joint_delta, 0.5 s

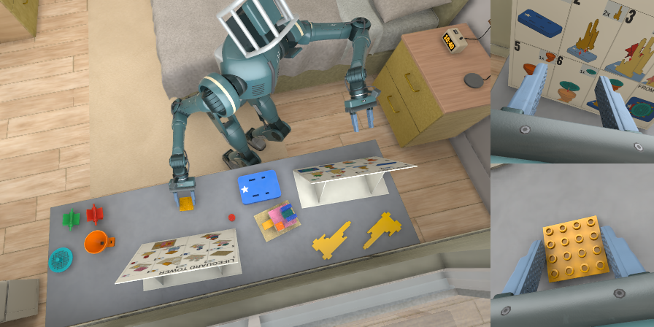R joints -45 9 62 125 -137 55 2, 173 -597 16, 54 -48 -69, -66 -75 0, 63. L joints 88 51 -78 115 -121 55 43, 553 114 259, 71 -41 -57, -50 -87 1, 55. Torso joints 296. Base. Camera 585 -601 1256, -26 25 -93, 73 69 -2

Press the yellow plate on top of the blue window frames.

R529549511555457604591487 L500500500499500500500500
